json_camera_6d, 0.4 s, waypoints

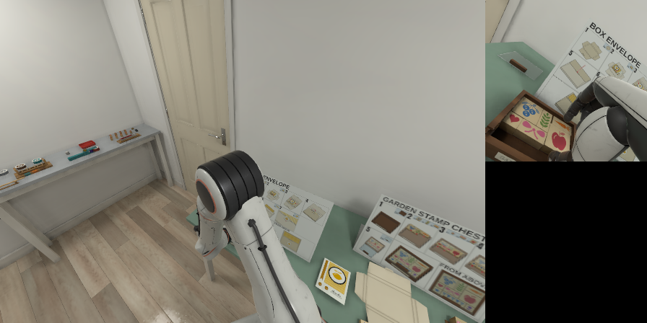R -7 348 894, 20 61 76, 56 -71 42, 38, tips 21 24 177, 22 107 178, 8 62 105, -14 57 94, -30 55 85. Base. Camera 845, 0 -82 -57
{"arm": {"position": [-0.007, 0.348, 0.894], "rotation": [-0.801, -0.348, 0.486, 0.565, -0.708, 0.424], "gripper": 0.038, "thumb": [0.021, 0.024, 0.177], "index": [0.022, 0.107, 0.178], "middle": [0.008, 0.062, 0.105], "ring": [-0.014, 0.057, 0.094], "little": [-0.030, 0.055, 0.085]}, "base": [0.000, 0.000, 0.000]}

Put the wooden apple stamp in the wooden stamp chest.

{"arm": {"position": [-0.009, 0.338, 0.884], "rotation": [-0.801, -0.349, 0.486, 0.565, -0.708, 0.423], "gripper": 0.035, "thumb": [0.021, 0.028, 0.176], "index": [0.021, 0.107, 0.178], "middle": [0.008, 0.062, 0.105], "ring": [-0.014, 0.057, 0.094], "little": [-0.030, 0.055, 0.085]}, "base": [0.000, 0.000, 0.000]}
